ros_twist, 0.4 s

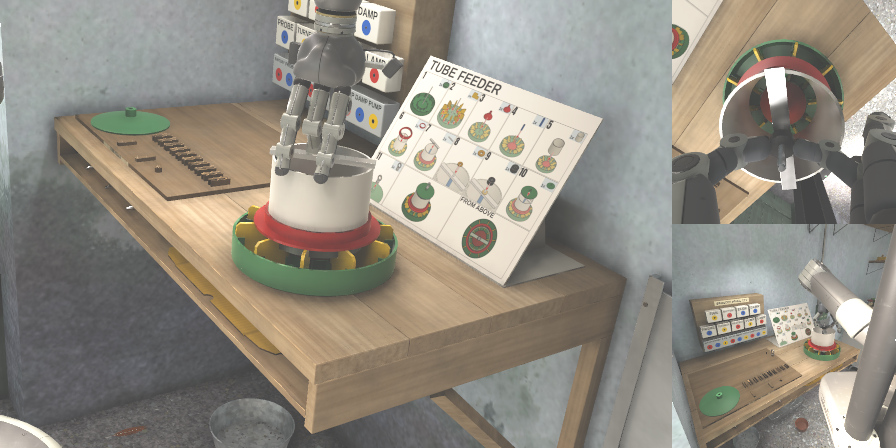R 700 -2 1030, 0 0 -100, -29 -96 0, 22, tips 0 -26 158, 30 102 174, 0 20 160, -30 96 176. Camera 703 -1223 1433, 2 92 -40, 100 2 10

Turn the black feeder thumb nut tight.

twist: {linear: {x: -0.005, y: 0.003, z: -0.001}, angular: {x: 0.00, y: 0.00, z: -2.25}}
gripper: {position: 0.007}
thumb: {thumb_x: 0.000, thumb_y: 0.000, thumb_z: 0.000}
index: {index_x: 0.000, index_y: 0.000, index_z: 0.000}
middle: {middle_x: 0.000, middle_y: 0.000, middle_z: 0.000}
ring: {ring_x: 0.000, ring_y: 0.000, ring_z: 0.000}
